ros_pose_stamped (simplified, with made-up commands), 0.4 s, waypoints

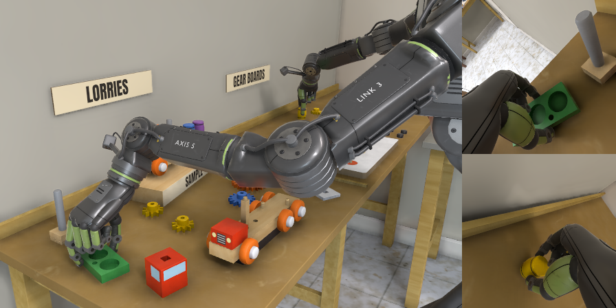R 445 -719 833, 0 0 -100, 31 -95 0, 17, tips 15 25 124, 16 69 125, 6 44 71, -10 40 63, -21 39 57. L 602 400 817, 0 0 -100, -47 -88 0, 31, tips 15 -16 124, 15 -80 125, 7 -43 73, -10 -40 66, -21 -39 59. Base. Camera 154 951 1244, 31 -89 -34, -94 -33 1
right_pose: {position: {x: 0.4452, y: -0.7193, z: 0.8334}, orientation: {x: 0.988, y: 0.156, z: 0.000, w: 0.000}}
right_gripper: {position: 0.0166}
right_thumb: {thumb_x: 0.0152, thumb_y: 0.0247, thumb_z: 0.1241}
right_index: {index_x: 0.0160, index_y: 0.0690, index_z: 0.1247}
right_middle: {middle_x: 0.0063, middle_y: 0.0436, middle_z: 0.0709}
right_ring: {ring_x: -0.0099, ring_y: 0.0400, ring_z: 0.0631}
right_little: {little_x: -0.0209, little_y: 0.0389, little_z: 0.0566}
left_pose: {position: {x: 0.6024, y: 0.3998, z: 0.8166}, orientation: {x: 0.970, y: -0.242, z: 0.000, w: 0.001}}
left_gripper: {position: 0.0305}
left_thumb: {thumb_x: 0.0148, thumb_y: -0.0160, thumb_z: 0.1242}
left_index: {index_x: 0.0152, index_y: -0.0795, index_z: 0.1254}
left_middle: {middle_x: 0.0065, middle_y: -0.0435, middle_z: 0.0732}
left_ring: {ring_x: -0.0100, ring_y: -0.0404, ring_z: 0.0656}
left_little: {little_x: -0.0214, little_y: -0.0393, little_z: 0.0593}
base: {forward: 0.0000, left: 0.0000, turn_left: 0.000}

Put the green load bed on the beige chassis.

right_pose: {position: {x: 0.4447, y: -0.7187, z: 0.8386}, orientation: {x: 0.988, y: 0.156, z: 0.000, w: -0.003}}
right_gripper: {position: 0.0016}
right_thumb: {thumb_x: 0.0153, thumb_y: 0.0358, thumb_z: 0.1222}
right_index: {index_x: 0.0166, index_y: 0.0583, index_z: 0.1230}
right_middle: {middle_x: 0.0063, middle_y: 0.0437, middle_z: 0.0658}
right_ring: {ring_x: -0.0098, ring_y: 0.0400, ring_z: 0.0581}
right_little: {little_x: -0.0206, little_y: 0.0397, little_z: 0.0527}
left_pose: {position: {x: 0.6032, y: 0.4000, z: 0.8286}, orientation: {x: 0.970, y: -0.242, z: 0.000, w: 0.001}}
left_gripper: {position: 0.0155}
left_thumb: {thumb_x: 0.0159, thumb_y: -0.0287, thumb_z: 0.1232}
left_index: {index_x: 0.0162, index_y: -0.0674, index_z: 0.1243}
left_middle: {middle_x: 0.0065, middle_y: -0.0435, middle_z: 0.0690}
left_ring: {ring_x: -0.0099, ring_y: -0.0404, ring_z: 0.0611}
left_little: {little_x: -0.0203, little_y: -0.0403, little_z: 0.0550}
base: {forward: 0.0000, left: -0.0001, turn_left: -0.001}
